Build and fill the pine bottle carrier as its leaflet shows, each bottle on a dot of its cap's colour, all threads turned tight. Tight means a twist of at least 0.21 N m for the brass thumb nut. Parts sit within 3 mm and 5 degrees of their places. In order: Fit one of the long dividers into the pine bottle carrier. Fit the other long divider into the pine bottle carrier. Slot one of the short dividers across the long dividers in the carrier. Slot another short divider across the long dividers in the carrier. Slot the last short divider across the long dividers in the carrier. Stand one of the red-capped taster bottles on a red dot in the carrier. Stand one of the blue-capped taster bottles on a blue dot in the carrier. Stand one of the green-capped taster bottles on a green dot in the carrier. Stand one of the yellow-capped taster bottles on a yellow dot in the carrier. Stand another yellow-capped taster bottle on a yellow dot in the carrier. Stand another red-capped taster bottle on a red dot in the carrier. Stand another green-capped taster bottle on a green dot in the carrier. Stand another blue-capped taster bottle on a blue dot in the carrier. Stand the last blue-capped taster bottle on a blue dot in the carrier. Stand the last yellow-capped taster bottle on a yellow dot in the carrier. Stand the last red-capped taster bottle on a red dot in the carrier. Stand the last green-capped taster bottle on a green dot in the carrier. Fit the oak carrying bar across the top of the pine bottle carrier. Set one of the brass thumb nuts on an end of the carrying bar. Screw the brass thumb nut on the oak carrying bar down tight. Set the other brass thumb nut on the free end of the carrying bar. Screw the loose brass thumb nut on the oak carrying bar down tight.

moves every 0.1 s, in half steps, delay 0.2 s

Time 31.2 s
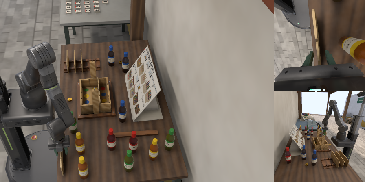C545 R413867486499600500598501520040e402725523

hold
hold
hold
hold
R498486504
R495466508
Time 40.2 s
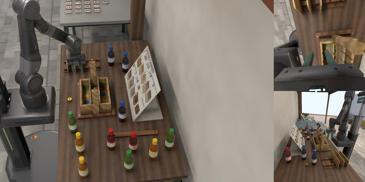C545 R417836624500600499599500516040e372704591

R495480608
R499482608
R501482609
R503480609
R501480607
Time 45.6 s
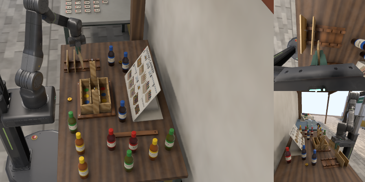C545 R411839667500600500591500542005e374711614

R479496411498464500500
R481494416498464500500
R483494414500464500500
R487496414500464500500
R491496417498464500500
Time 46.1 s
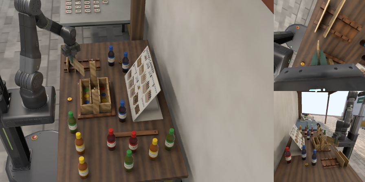C545 R405838642500600500571499571005e369705597

R495496417498464500500
R501496416500464500500
R507494416500464500500
R517494417498464500500
R529496417498464500500
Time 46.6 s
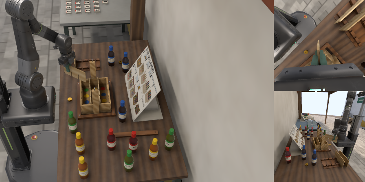C545 R404837619500600501542499591005e364702582

R543496418498464500500
R557494421498464500500
R570494427498464498500
R582496432498466498500
R585496441496470500500
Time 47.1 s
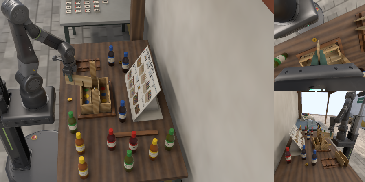C545 R413836599499600501512499599005e363702577

R583500452496476500500
R566516467498482498500
R546528481498490498500
R525526491498496498500
R508520497
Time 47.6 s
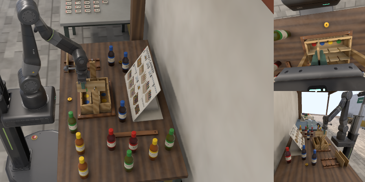C545 R434838584499600500485499599005e382705581

hold
R500502500500500500500
hold
hold
hold
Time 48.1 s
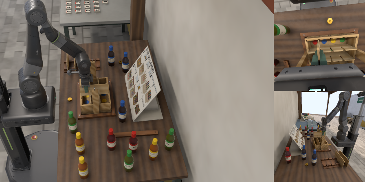C545 R437841583500600500484500599005e385706582

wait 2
R502502502500500504500
R504506502499500508500
R504510502499500510500
R502512500499500508500
R498516500
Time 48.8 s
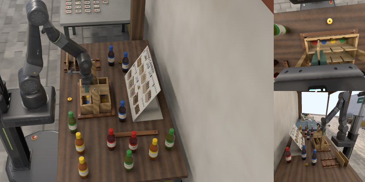C545 R437842583496600499484500599005e388707583

R498520500500500502500
R500518500
R502514500
R502510500500500498500
R500512500500500496500
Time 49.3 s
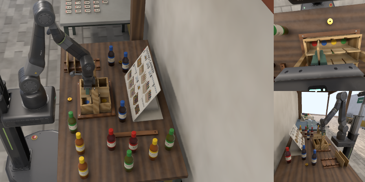C545 R438847584492600499484500599005e395709585

R498520500501500492500
R496528498501500490500
R496538498501500490500
R496548500
R498548500500500498500
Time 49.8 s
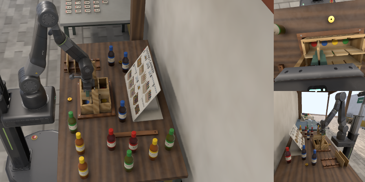C545 R437853583498600500484500599005e400712588

R498544500
R498532500
R498520500
hold
hold
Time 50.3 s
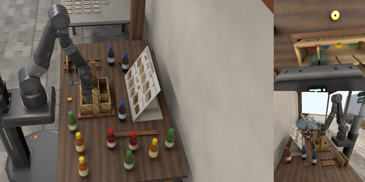C545 R437865583499600500484500599005e411718592

hold
R498500500500500500500
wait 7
R498500500500500500535
hold
hold
hold
hold
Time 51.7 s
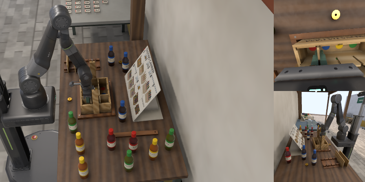C545 R437865583500600500484500599019e411718592

hold
R500492500
R500472500
R498448500
R496426500
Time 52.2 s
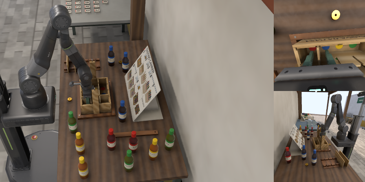C545 R437864584500600500484500599040e408716591

R495416508500496500500
R483430528500490500500
R471450549500484500500
R463466568500474502500
R458476578502464502500
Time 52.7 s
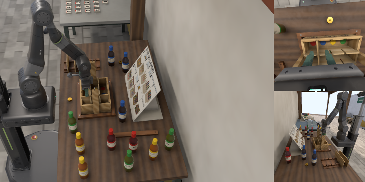C545 R435845588500600500479500598040e386706585

R458480576502462500500
R460482570500462500500
R463484566500460500500
R465486563502460502500
R467484561502462502500
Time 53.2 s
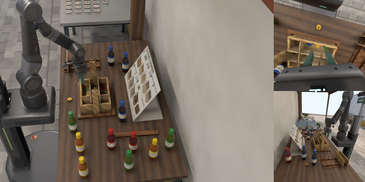C545 R424839608500600499447501585040e374704587

R468484559502462500500
R468486559502462500500
R468486557502462500500
R470486557502462502500
R468486557500460502500
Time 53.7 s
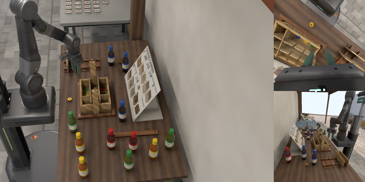C545 R414834625500600499420501560040e369704588

R468486559500460500500
R468484559502462500500
R467484561502462502500
R465484563500462502500
R463482566500462500500
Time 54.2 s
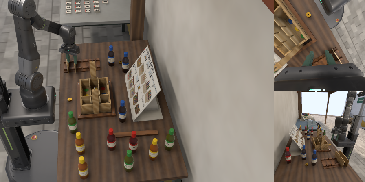C545 R406831639500600500405500530040e366704591

R460482570502464500500
R460486572502466500500
R463494568500470500500
R470516555500478502500
R478534538502486502500
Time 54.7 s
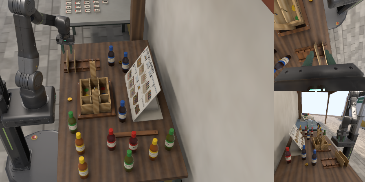C545 R395826661501600500400501492040e364706601

R488532519
R495520506
R500508498
hold
hold
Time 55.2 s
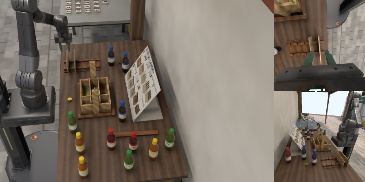C545 R391833668500600500401500483040e364708609

hold
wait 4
R502520496
R502542496
R501562494
R501578490
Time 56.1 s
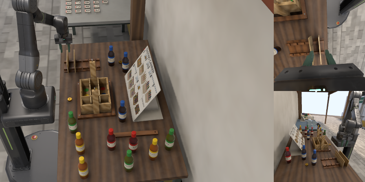C545 R391836668500600500401500484040e365710612

R501586492
R501584494
R500572496
R500558496
R500540498
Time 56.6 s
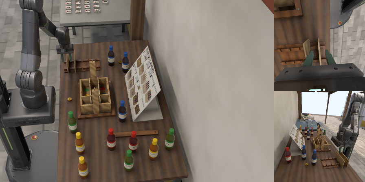C545 R391856667500600500401500484040e368717627

R500524498
R500510498
hold
hold
hold
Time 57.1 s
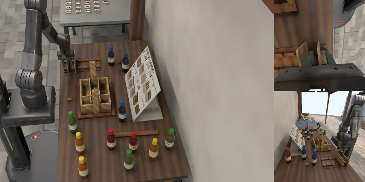C545 R391866666500600500401500484040e369723636

hold
R500498500500500500460
hold
hold
R500500498
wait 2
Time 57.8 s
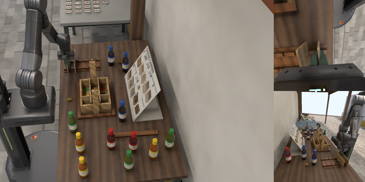C545 R391866667500600500401500484005e369723636

R500486498
R500462498
R497440488500502500500
R493426473500508500500
R489420455500514500500
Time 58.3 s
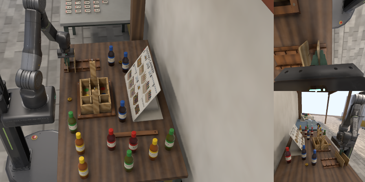C545 R391860666500600500401500484005e369720632

R489418436500522500500
R492420425500530500500
R500426422500536500500
R510432427498538500500
R517436431498538500500
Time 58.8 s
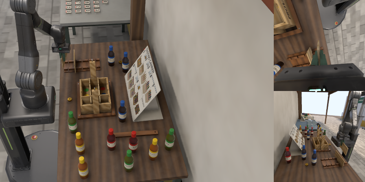C545 R389837649500600501400500508005e363705598

R525440436500538500500
R530442443500538500500
R535442449498538500500
R539444454498538500500
R543446456500538500500
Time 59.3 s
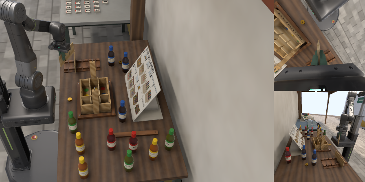C545 R395821633500600501408500540005e359702576

R545446458500538500500
R546446461498538500500
R548450463498538500500
R552464463498538500500
R554482463498538500500
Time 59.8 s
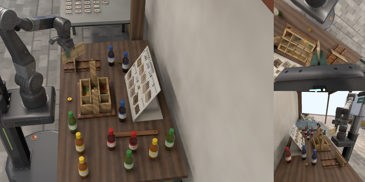C545 R408805621500600500431499572005e351703562

R554496461500536500500
R556502462500536498500
R552516461498534498500
R546540465498528500500
R540566468500524500500
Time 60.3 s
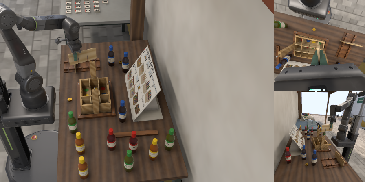C545 R422804610500600500460500592005e352702567

R535586470500520498500
R533598469498518498500
R532602467498516500500
R527592471500514500500
R521576474500510498500
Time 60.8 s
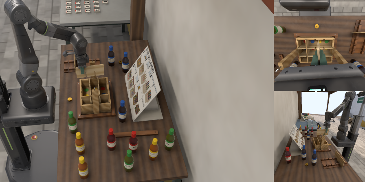C545 R431827601499600500478500598005e370703581

R512556481500506498500
R505534488
R502516496
R500506498
hold
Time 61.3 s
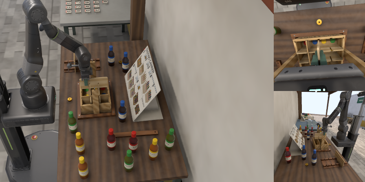C545 R434841597499600500483500599005e383706586

hold
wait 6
R498500502
hold
hold
hold
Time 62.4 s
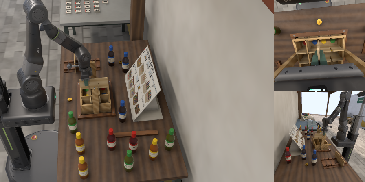C545 R434841597499600500483500599005e384706587

R500502500500500504500
R502504502499500508500
R504508502497500508500
R502512500497500506500
R498518500500500504500
R498520498
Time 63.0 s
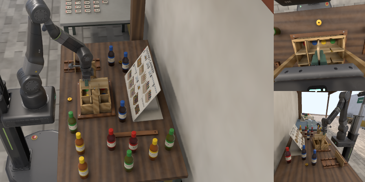C545 R435842598495600499483500599005e387707589

R500518498500500502500
R502514500
R502510500500500500500
R500512500500500496500
R496520500503500492500
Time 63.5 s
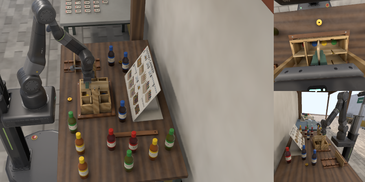C545 R435848598492600498484500599005e393710592

R496528500503500490500
R496538500501500492500
R496548500501500494500
R498550500
R498544500
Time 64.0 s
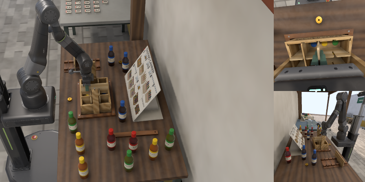C545 R435854597498600499484500599005e397712595

R498532500
R498520500
hold
hold
R498498500
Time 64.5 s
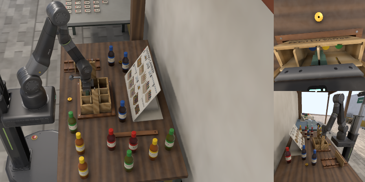C545 R435865597500600500484500599005e407718601

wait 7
R498498500500500500535
hold
hold
hold
hold
hold
hold
R500486498
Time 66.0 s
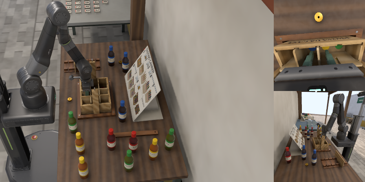C545 R434865597500600500484500599040e407718601

R500464500
R498438500
R498416502
R490410517500492500500
R480414538500482500500
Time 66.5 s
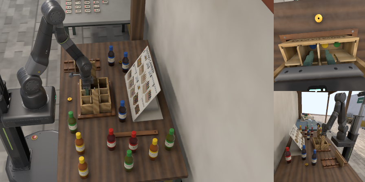C545 R435857598500600500484500599040e399713596

R474426556500474500500
R471438561500468500500
R473458562500466500500
R476478560500464502500
R476490556500462502500
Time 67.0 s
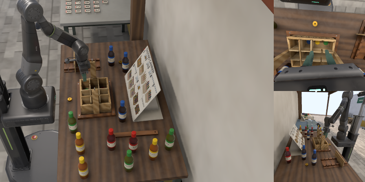C545 R429835609501600500466501594040e376704587

R476492552502462500500
R477492550502462500500
R477492548500462502500
R479492546500462502500
R481492546502462500500
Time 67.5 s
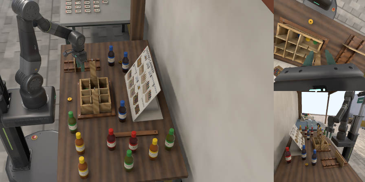C545 R422831625500600499432501573040e371704590

R479492546502464500500
R479492546500464500500
R479492546500462500500
R479492546502462500500
R479492548502462502500
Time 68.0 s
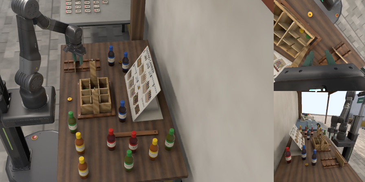C545 R417829639500600499410501545040e370705593

R477492550500464502500
R476490554500464500500
R474490556502462500500
R474492558502464500500
R473496562500466500500
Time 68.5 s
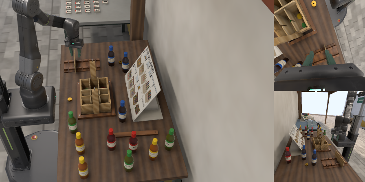C545 R411827652500600499401500513040e369705598

R474510556500472500500
R479530544502480500500
R487534527502488500500
R495524510
R500512500
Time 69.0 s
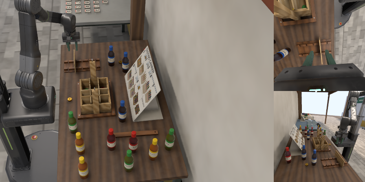C545 R404829667500600500401500484040e369708608

hold
R500500498
hold
hold
R500512498
R500532498
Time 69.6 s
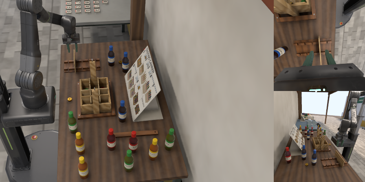C545 R403833669500600500402500482040e369710611

R500554498
R498572498500502500500
R498582500
R500586498
R500580496
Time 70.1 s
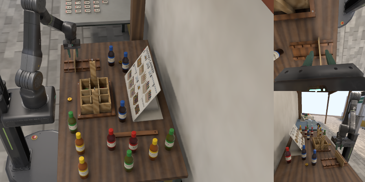C545 R403849669500600500401500483040e373716623

R500566498
R500546498
R500528498
R500514498
hold
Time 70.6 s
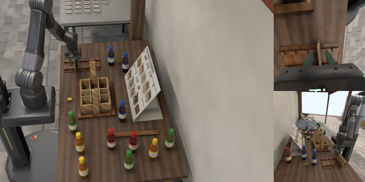C545 R403865669500600500401500483040e377724636

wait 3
R498500498500500500460
hold
hold
R500498498
hold
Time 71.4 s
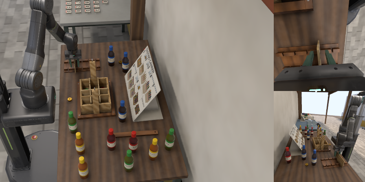C545 R403866669500600500401500483028e377725636

hold
R500494498
R500474498
R502450496500502500500
R508430483500508500500
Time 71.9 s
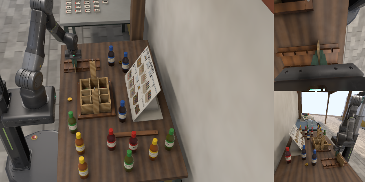C545 R403866669500600500401500483005e377724636

R513420469500514502500
R521418456500524502500
R526420448500532500500
R526424448500534500500
R523428450498536500500
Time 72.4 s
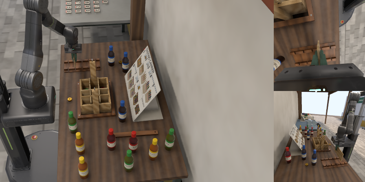C545 R406847663499600500400499495005e374714619

R521434454498536500500
R521438458500536500500
R520440460500536500500
R520442460498536500500
R518444460498536500500
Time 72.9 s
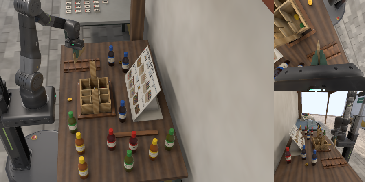C545 R413826649499600500405499532005e369705594

R518444462500536500500
R518444462500536500500
R518446462500536500500
R520452462500536500500
R520458462498536500500
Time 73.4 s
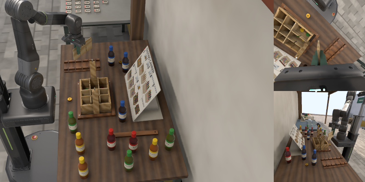C545 R418810638499600500422499563005e363702581

R520474462498536500500
R520488460500534498500
R521496458500534498500
R521500456500536500500
R523504454500536500500
